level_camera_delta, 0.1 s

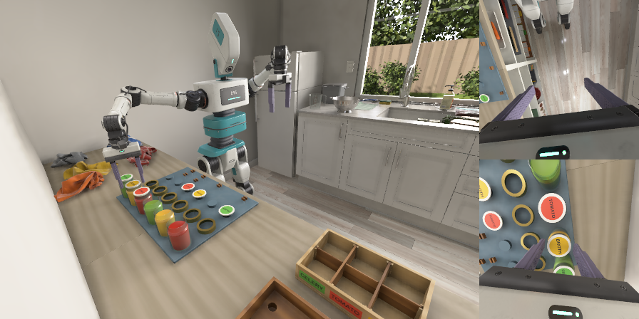R -491 443 805, 0 100 0, -89 0 -45, 73. L 195 238 1146, 0 100 0, 71 0 70, 128. Base. Camera 1419, -3 42 91, 100 7 0

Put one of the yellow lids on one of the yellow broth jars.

R500500500 L500500500 B500500500
